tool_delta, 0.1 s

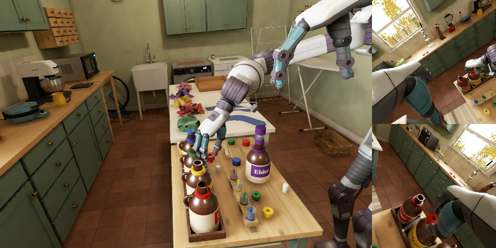R 54 446 683, -10 99 0, -83 -8 -55, 28, tips 22 33 153, 34 82 154, 9 80 155. L 250 114 442, 0 100 0, 100 0 6, 119, tips 22 14 152, 30 -130 154, 6 -130 154. Camera 664, -3 42 91, 100 8 0

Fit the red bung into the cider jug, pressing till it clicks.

R533546495498498500485t501523494i499489498m499489496 L500500500500500500500
